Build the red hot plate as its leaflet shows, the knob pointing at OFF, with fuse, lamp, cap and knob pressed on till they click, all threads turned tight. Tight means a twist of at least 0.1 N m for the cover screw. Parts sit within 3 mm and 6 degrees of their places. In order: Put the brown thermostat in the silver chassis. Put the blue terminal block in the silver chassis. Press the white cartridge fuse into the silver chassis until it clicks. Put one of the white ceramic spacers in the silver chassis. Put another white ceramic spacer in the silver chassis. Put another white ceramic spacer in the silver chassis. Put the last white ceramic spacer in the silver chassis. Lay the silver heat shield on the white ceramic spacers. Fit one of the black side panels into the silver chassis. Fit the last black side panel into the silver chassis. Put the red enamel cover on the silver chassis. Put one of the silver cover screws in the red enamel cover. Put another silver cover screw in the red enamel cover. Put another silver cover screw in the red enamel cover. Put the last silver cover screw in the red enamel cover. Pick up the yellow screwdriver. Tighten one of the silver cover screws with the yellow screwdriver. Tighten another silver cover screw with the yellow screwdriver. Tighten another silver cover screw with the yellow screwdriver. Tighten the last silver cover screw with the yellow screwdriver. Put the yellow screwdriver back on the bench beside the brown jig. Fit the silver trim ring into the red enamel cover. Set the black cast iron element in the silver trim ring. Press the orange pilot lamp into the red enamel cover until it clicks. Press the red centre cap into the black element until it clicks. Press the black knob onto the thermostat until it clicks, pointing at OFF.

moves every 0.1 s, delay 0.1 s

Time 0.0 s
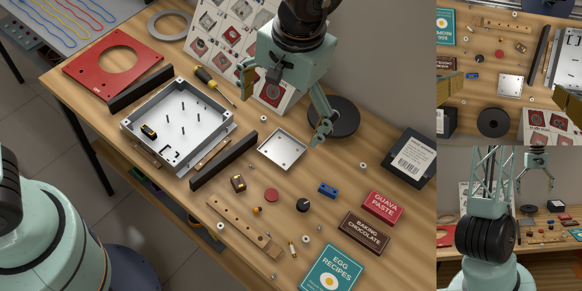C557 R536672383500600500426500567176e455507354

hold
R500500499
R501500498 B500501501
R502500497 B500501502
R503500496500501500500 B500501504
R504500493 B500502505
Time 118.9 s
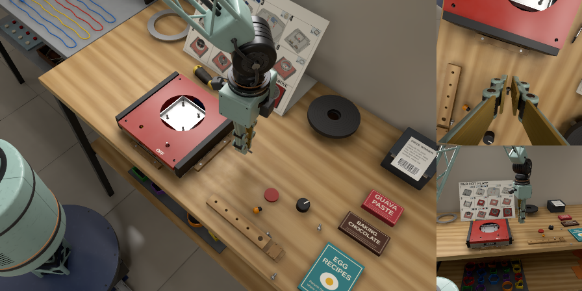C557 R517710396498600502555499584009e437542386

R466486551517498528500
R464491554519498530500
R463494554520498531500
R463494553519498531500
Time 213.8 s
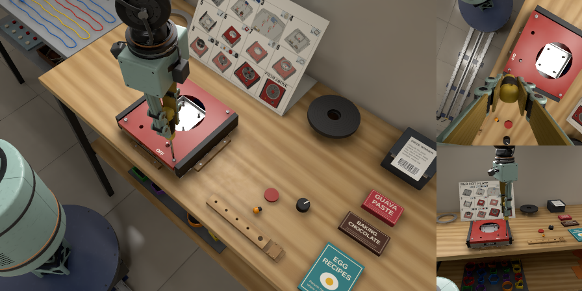C557 R473677386500600500534500594030e383516380

R500499501500461500500
R500499501500460500500
R500500501500461500500
R500500500500461500500
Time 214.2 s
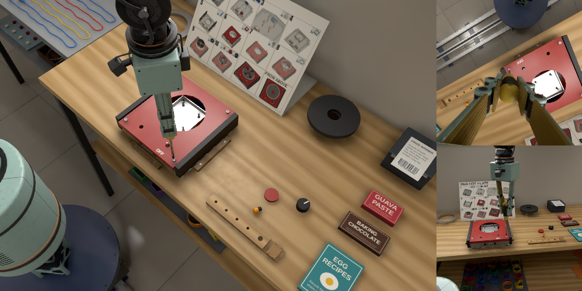C557 R473677386500600500473500596030e383516380

R499500500500461500500
R499500500500461500500
R500500501500461500500
R500500501500461500500
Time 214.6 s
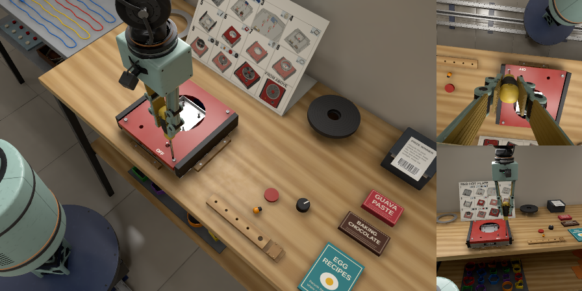C557 R473677386500600500423500564030e383516380

R499500500500461500500
R499500500500461500500
R499499500500461500500
R500499500500461500500
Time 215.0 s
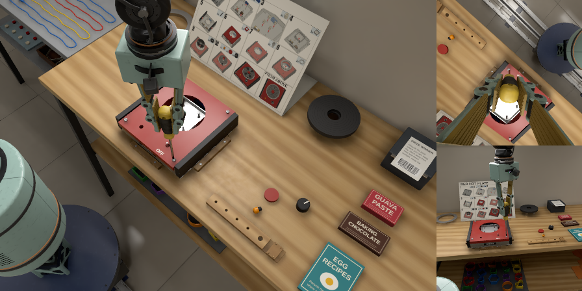C557 R473678386500600500400500509030e383516380

R500500500500464500500
R500504500500479500500
R499506500500498500500
R500504500500518500500
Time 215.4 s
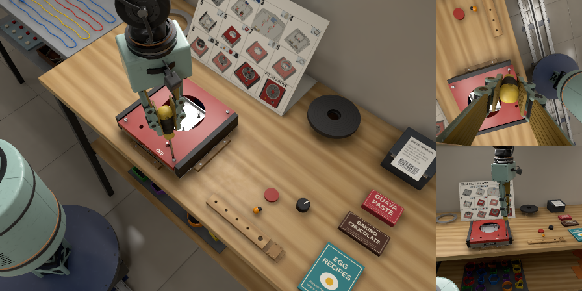C557 R472678386500600500408500461030e384516380

R500501500500533500500
R501501500500539500500
R501500500500539501500
R501500499500539500500
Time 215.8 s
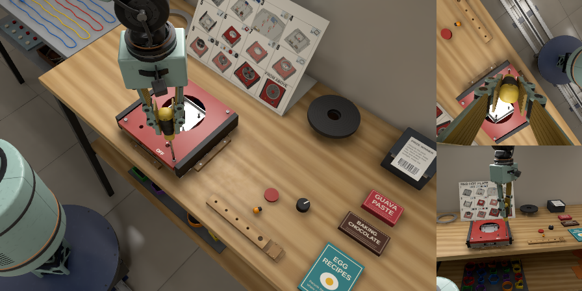C557 R473679387500600500400500502030e384516380

R500500499500539500500
R500500500500539500500
R500500500499539501500
R500500500499539501500
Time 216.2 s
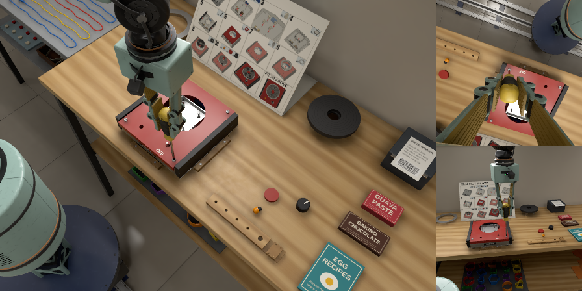C557 R473679386500600500419500558030e384516380

R500500499500539500500
R500500499500539500500
R500500499500539501500
R500500499499539501500
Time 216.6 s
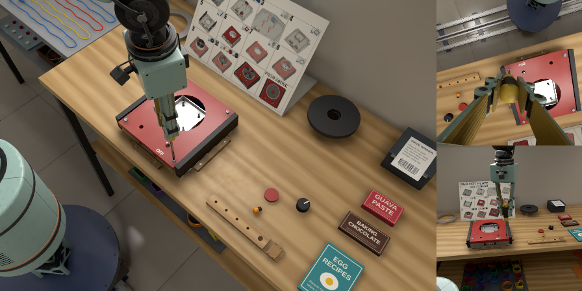C557 R473679386500600500459500591030e384517380

R500500499499539500500
R500500499499539500500
R500500499500539501500
R500500499500539501500
